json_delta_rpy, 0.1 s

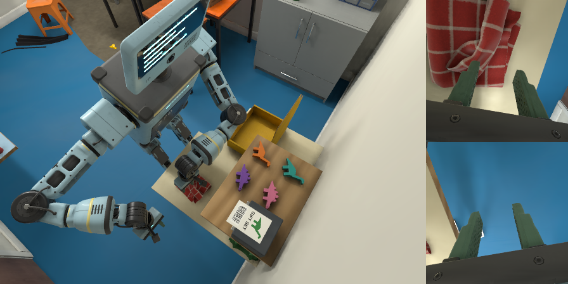R 342 -417 885, 18 0 -98, -1 -100 0, 40. L 307 -191 828, -3 -13 -99, -11 -98 14, 44. Base. Camera 639 -373 1936, -30 35 -89, 80 59 -3

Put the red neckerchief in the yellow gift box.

{"left": {"position": {"x": 0.4, "y": 3.4, "z": 1.1}, "rotation": {"roll": 0.2, "pitch": -0.1, "yaw": 0.3}}}
